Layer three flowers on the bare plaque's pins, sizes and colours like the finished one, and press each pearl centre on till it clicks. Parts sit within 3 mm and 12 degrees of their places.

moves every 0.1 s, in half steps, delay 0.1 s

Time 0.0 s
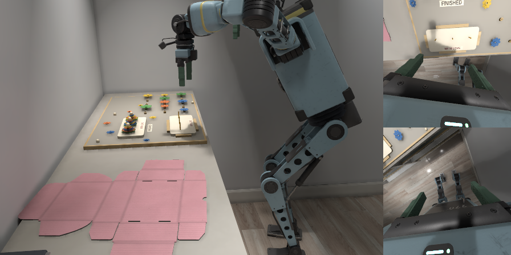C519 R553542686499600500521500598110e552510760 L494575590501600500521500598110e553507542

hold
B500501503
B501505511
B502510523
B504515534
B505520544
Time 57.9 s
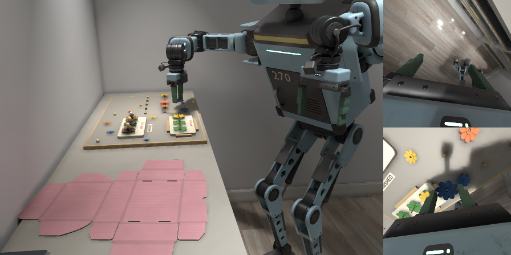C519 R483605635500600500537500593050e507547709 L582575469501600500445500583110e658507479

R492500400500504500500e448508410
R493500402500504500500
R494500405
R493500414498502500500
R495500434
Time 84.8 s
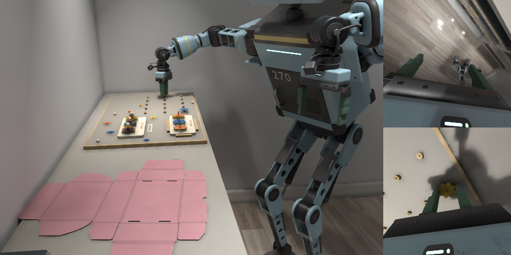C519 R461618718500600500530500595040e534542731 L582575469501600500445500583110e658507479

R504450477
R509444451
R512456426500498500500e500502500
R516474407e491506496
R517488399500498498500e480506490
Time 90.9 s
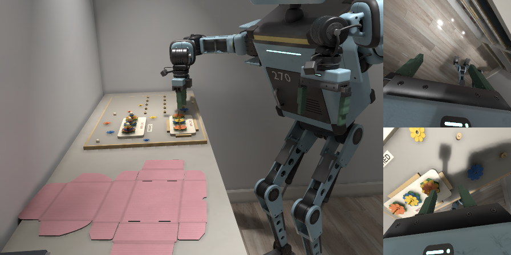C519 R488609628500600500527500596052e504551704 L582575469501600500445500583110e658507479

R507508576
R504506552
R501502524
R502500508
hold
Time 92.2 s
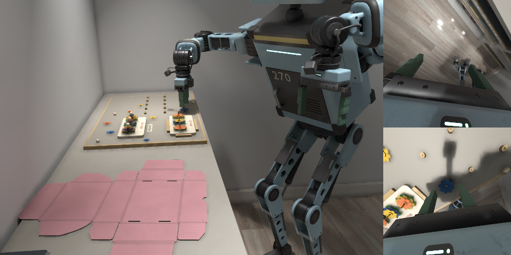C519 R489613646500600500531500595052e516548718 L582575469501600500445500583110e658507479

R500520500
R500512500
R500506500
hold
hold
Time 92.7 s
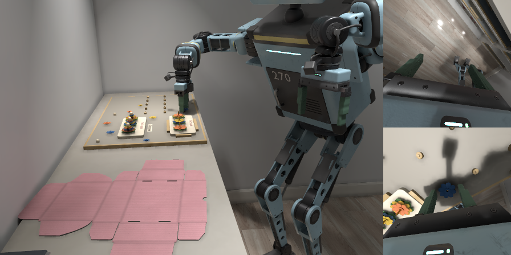C519 R489618645500600500531500595052e515549717 L582575469501600500445500583110e658507479

R500500500500500500485
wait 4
R500500500500500500496
hold
hold
R500484500
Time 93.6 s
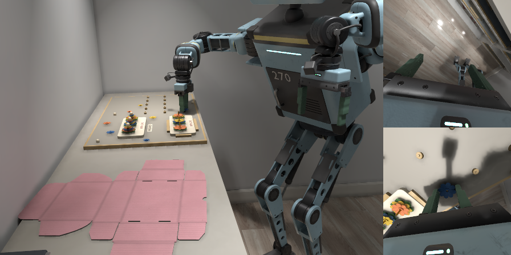C519 R489618645500600500531500595040e515549717 L582575469501600500445500583110e658507479

R499466496
R497450474500498500500
R496444448e462496461
R493456422500496500500
R489474404500496500500
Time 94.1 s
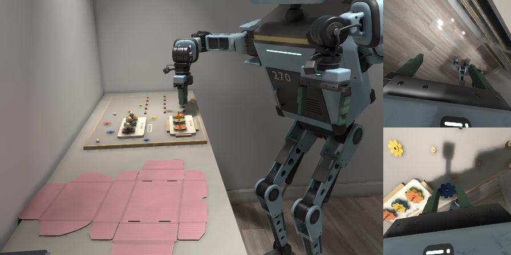C519 R488607638500600500530500596040e511548714 L582574469501600500445500583110e658507479

R490490396500494498500
R489498394500494500500
R489500394500494500500
R491500394498494500500
R491500394498494500500e468504398
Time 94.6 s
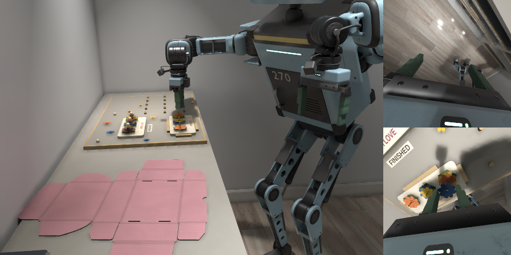C519 R486605612500600501525499597040e495551689 L582575469501600500445500583110e658507479

R489500394e474498397
R490500398500496500500
R492502408500496500500
R492498428
R495500452498498500500
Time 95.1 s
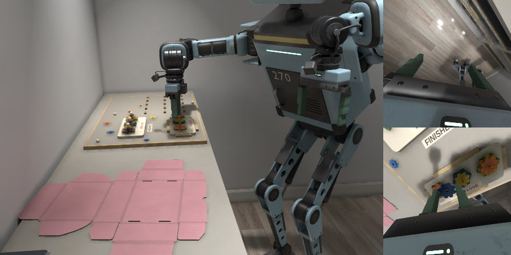C519 R483605582501600501521499598040e489552661 L582575469501600500445500583110e658507479

R497500476
hold
hold
hold
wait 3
R514506497
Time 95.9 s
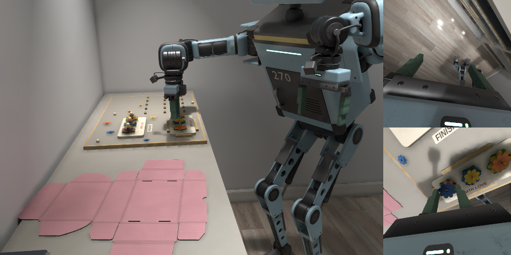C519 R483605578500600500520500598040e489552655 L582575469501600500445500583110e658507479

R523510493
R519514494
R510516498
R504516499
R500516500
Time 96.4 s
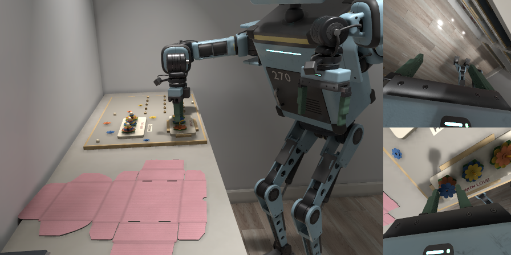C519 R486608577500600500520500598040e489554655 L582575469501600500445500583110e658507479

R500522500
R500528500
R500526500
R500520500
hold
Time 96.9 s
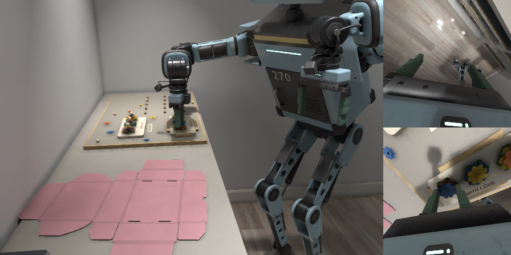C519 R487614577500600500520500598040e489557654 L582575469501600500445500583110e658507479

R500504500
hold
hold
R500500500500500500510
R500498500500500500509
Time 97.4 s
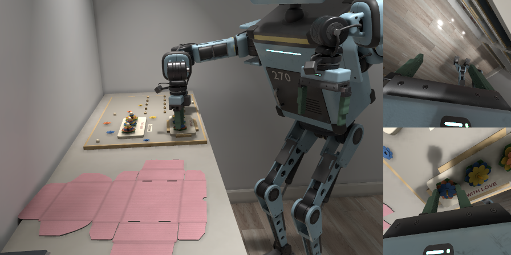C519 R487615577500600500520500598040e490557654 L582575469501600500445500583110e658507479

hold
hold
hold
hold
R498478500
R495458507500500500494
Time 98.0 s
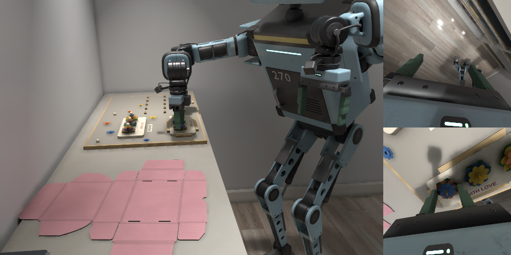C519 R487614577500600500520500598049e490557654 L582575469501600500445500583110e658507479

R480460534500494500500
R461476563500488500500
R448494580500482500500
R446508586500476500500
R446516588500470500500e513496575
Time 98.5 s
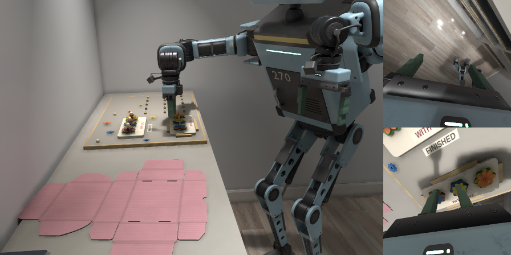C519 R478607590500600500509500600043e490553665 L582575469501600500445500583110e658507479

R446514586500468500500e514492569
R446514586500468500500e517496564
R446514586500468500500e518496558
R447512582500472502500
R452512575500478502500
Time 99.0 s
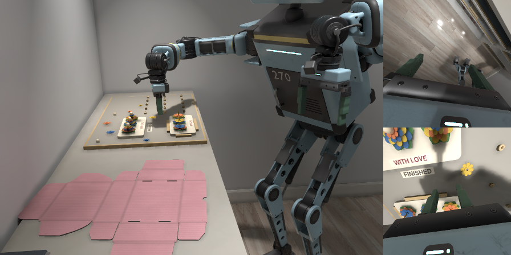C519 R463611614500600500480500598043e494552684 L582575469501600500445500583110e658507479

R463508558500486500500
R475506540500492500500
R487504519
R495502507
hold
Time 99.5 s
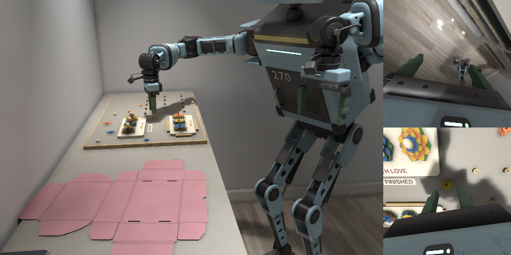C519 R455613626500600500471500596043e497552691 L582575469501600500445500583110e658507479

hold
hold
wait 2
R497512496
R495524495
R497530496
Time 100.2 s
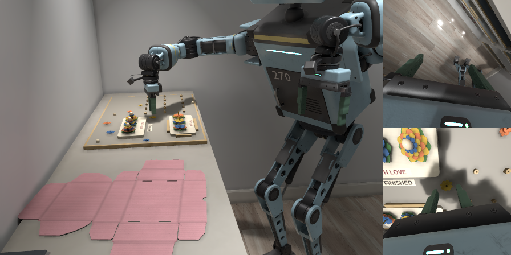C519 R455614626500600500471500596043e497552691 L582575469501600500445500583110e658507479

R500526498
R500520500
R500512500
R500506500
hold
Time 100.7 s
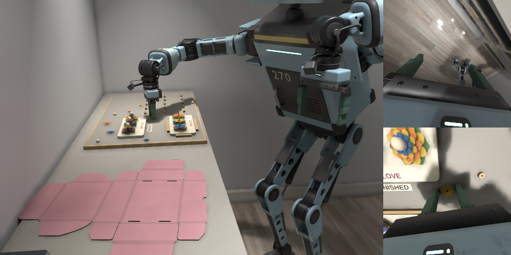C519 R455620625500600500471500596043e496555690 L582575469501600500445500583110e658507479

R500500500500498500485
hold
hold
R500500500500500500496
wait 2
R500484500
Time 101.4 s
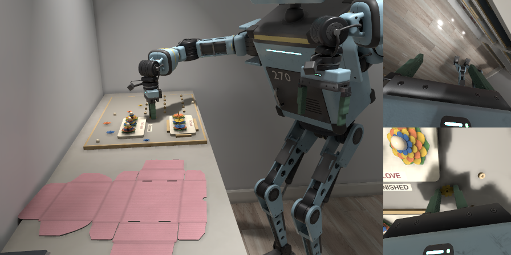C519 R455620625500600500470500595031e496555690 L582575469501600500445500583110e658507479

R502468500500504500500
R510450498500514500500
R517442495500526500500
R528448488500534500500
R536464485502536500500
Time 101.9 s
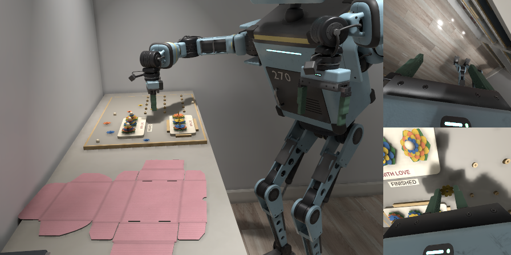C519 R457609624499600500483500599031e497552691 L582575469501600500445500583110e658507479

R542480484502536498500
R544488483500534498500
R546496483500534500500e501492504
R546500483500536500500
R549500480500536500500
